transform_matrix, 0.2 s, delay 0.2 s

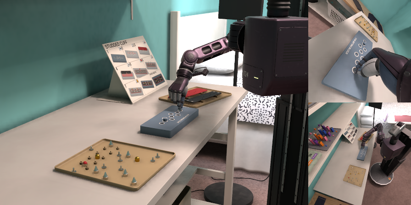R 217 -370 49, 0 0 -100, 73 68 0, 0, tips 12 33 105, 13 47 106, 5 37 59, -8 34 53, -18 33 48. Base. Camera 695 994 475, -25 -93 -27, -97 26 0
matrix: -0.680 0.733 -0.002 0.217 0.733 0.680 0.004 -0.370 0.004 0.001 -1.000 0.049; gripper: 0.000; thumb: 0.012 0.033 0.105; index: 0.013 0.047 0.106; middle: 0.005 0.037 0.059; ring: -0.008 0.034 0.053; little: -0.018 0.033 0.048
base: 0.000 0.000 0.000

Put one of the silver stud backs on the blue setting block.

matrix: -0.680 0.734 -0.001 0.217 0.734 0.680 0.003 -0.369 0.003 0.001 -1.000 0.046; thumb: 0.013 0.036 0.104; index: 0.014 0.043 0.104
